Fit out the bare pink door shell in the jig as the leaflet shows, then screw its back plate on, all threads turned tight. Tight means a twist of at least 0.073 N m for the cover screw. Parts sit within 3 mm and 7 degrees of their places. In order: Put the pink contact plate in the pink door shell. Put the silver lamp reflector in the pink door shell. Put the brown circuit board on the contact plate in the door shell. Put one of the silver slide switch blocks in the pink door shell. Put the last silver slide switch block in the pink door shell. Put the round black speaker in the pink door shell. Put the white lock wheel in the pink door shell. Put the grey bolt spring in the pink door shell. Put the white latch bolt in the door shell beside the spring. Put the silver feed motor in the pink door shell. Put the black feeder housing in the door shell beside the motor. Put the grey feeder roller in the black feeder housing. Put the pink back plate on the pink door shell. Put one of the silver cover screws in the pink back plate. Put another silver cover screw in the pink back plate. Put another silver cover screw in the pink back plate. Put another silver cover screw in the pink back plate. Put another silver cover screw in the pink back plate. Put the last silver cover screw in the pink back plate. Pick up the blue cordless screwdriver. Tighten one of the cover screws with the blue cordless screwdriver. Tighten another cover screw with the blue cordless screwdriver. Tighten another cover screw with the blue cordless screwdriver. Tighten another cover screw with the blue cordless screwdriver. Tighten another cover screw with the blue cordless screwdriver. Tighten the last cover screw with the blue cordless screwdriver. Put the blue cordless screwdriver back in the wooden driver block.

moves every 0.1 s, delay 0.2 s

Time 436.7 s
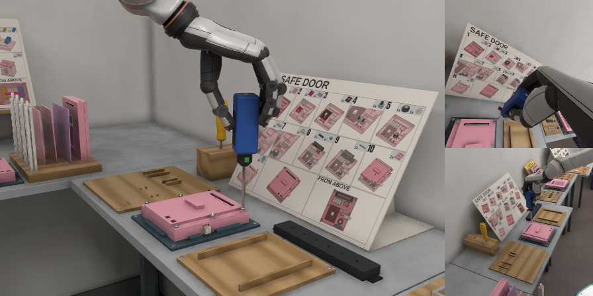C514 R509538459519598506597481517037t522538676i530596677m505596678r482591673l460594655e374442420

hold
R499507500
R499508500500501500500
hold
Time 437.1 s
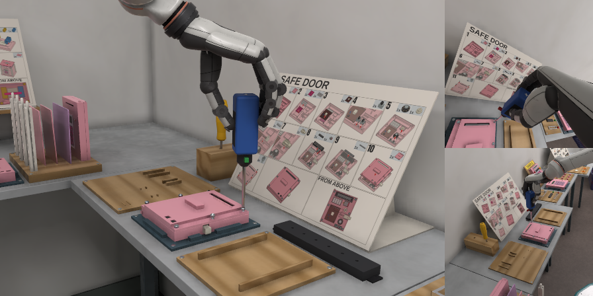C514 R509538459518598506597481516037t522538676i530596677m505596678r482591673l460594655e374442420

hold
R499507499
R499507499499501501500
hold
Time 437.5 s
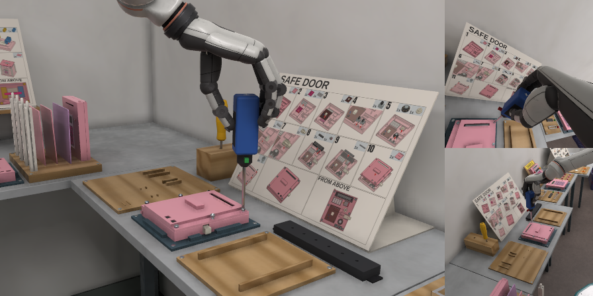C514 R509538460519598506597480515037t522538676i530596677m505596678r482591673l460594655e374442420

hold
hold
R498507500
R498507500500501501500
